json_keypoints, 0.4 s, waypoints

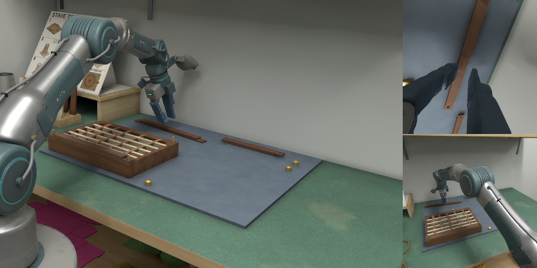R 826 193 68, 39 -3 -92, 92 -4 39, 26. Base. Camera -371 -696 506, 80 51 -32, 55 -83 6
{"arm": {"points": [779.0, 197.3, 178.0, 804.6, 194.3, 58.5, 846.9, 192.6, 76.5]}, "base": [0.0, 0.0, 0.000]}

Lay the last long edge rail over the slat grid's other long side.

{"arm": {"points": [787.0, 196.8, 139.7, 811.7, 194.6, 20.0, 854.0, 190.8, 37.7]}}
